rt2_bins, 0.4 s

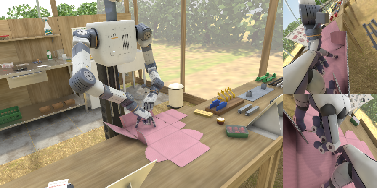R 348 -6 12, 0 0 -100, 63 77 0, 73, tips 15 -13 123, 15 107 123, 6 43 74, -10 40 66, -22 39 60. L 282 57 58, 11 -23 -97, -38 89 -26, 24, tips 16 -20 106, 17 -74 107, 6 -43 74, -10 -40 66, -22 -39 60. Base. Camera 1260 -652 669, -77 53 -36, 59 81 -7

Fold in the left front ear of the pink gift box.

0 128 128 128 128 128 128 100 128 128 128 127 121 130 128 128 128 128 128 128 128 128 128 156 152 160 133 131 122 191 128 128 128 128 128 128 128 128 128 128 128 128 128 128 128 128 128 128
